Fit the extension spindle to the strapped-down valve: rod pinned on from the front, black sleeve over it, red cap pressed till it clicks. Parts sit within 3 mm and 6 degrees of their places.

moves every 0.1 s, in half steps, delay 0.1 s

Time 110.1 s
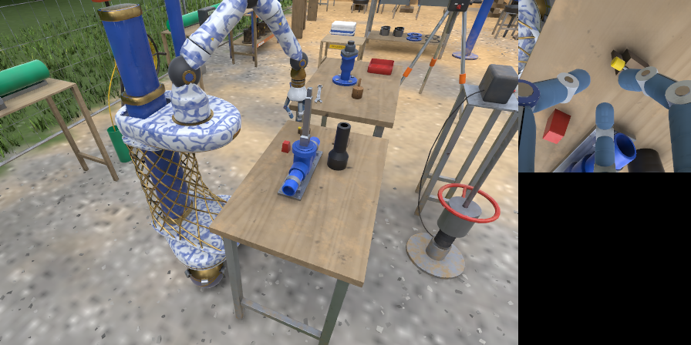C540 R543658545503600499595497468030t500477646i520511646m480512646e493533529

hold
hold
hold
hold
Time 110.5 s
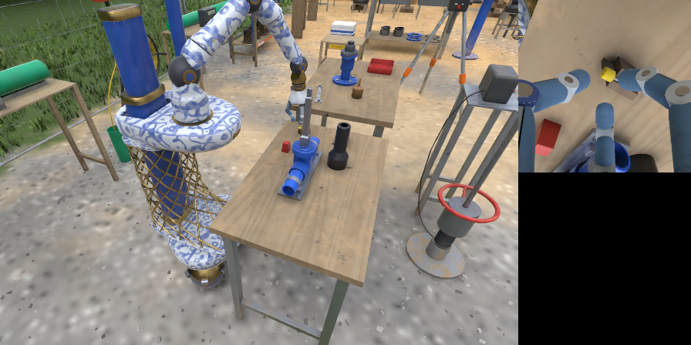C540 R545662546506600498594494468030t500477646i520511646m480512646e494536532

hold
R500512498500498498500t500505500i496498500m503498500
R500526498500496498500
R500536498500496500500t500505500i496498500m503498500
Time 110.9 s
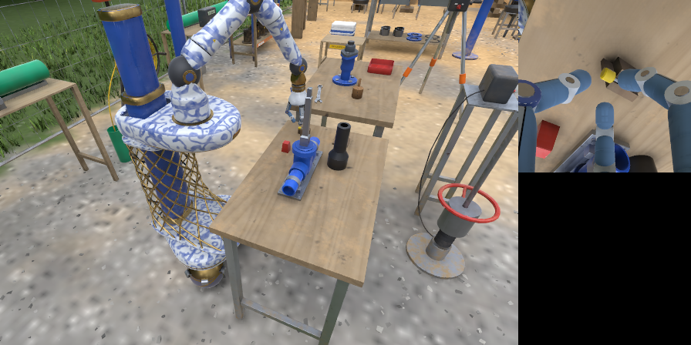C540 R545665546507600498595493469024t500480646i517510647m482511646e495537532

R498538498t500505500i496498500m504498500
R500530500t500505500i496498500
R500520502t500505500i496497500m504498500
R500512500t500505500i496497500m503499501
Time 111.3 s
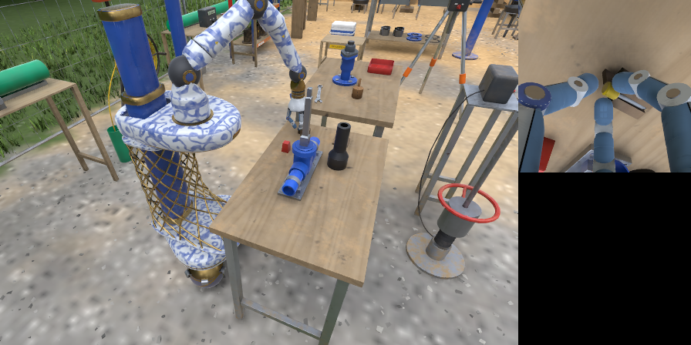C540 R545671546506600498595493470015t500486646i514508647m486507646e498541533

Rt500505500i499500500m499503501
Rt500505500
Rt500505500
Rt500505500i499500499
